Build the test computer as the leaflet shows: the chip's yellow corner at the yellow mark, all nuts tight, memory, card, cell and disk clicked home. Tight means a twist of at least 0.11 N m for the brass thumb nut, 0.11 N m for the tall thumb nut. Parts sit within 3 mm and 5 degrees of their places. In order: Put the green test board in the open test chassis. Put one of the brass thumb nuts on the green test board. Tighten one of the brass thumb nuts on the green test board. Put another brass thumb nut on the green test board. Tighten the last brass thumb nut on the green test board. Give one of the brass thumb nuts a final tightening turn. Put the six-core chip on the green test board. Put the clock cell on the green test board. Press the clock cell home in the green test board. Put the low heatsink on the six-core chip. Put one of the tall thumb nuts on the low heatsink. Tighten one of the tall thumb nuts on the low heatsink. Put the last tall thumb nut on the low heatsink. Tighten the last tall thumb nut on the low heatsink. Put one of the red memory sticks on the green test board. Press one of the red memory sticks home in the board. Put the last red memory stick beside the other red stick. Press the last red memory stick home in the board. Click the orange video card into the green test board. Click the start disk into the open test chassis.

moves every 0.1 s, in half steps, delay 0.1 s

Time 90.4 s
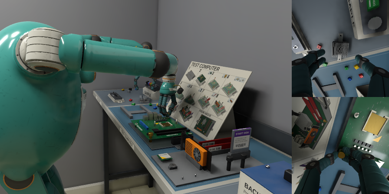C513 R527582523498600501420499440007t500487645i512513646m488510646e510519450 L500570614499600501600501503075t500547645i512454646m488454647e428506603

R501500496498608500500
R501500496499610498500
R501498496500610498500
R499500496500608500500
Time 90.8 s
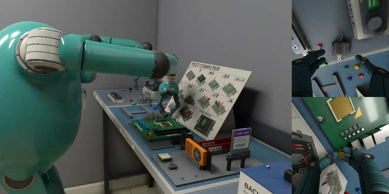C513 R527582523499600500402499519007t500487645i512513646m488510646e510520450 L500570614499600501600501503075t500547645i512454646m488454647e428506603

R499500498500608500500
R497500497500610500500e499514498
R497500497500610500500t500512495i500490496
R496498499500610500500
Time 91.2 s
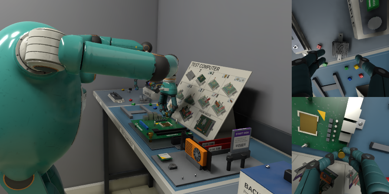C513 R527582522498600501448499586007t500487645i512513646m488510646e510522449 L500570614499600501600501503075t500547645i512454646m488454647e428506603

R496498499498584500500
R498500501500540500500
hold
R498498500500500500500
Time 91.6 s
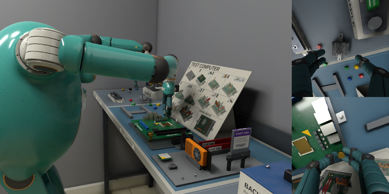C513 R527582522498600500495499600007t500487645i512513646m488510646e509523449 L500570614499600501600501503075t500547645i512454646m488454647e428506603

hold
R498500501500498500500t500506498i500495498m500496499
R498498501500494500500t500499500i500499500m500499500
R498498500500482500500t500499500i500502500m500502500
R500500500500466500500t500498500i500503500m500503500
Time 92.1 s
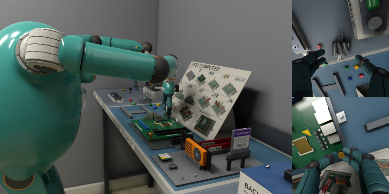C513 R527582522498600500493499600008t500486646i512513646m488510647e509523449 L500570614499600501600501503075t500547645i512454646m488454647e428506603

R500500500500444500500t500497500i500504500m500504500
R500500500500418500500t500495500i500505500m500507500
R502500500500400500500i500502500m500507500
R502500500500396502500
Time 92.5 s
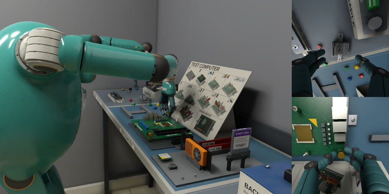C513 R527582522499600500452499588016t500483646i512518647m488514647e510522449 L500570614499600501600501503075t500547645i512454646m488454647e428506603

R501500502500394502500m500502500
R501500502500396500500
R501500502500396500500
R501498502500394500500
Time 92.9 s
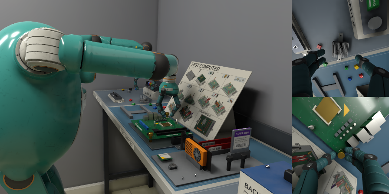C513 R527582522498600500404498528021t500480646i512518647m488519647e510521450 L500570614499600501600501503075t500547645i512454646m488454647e428506603

R500500502500394500500
R500500502500394500500
R500500502500396502500
R500498502500396502500
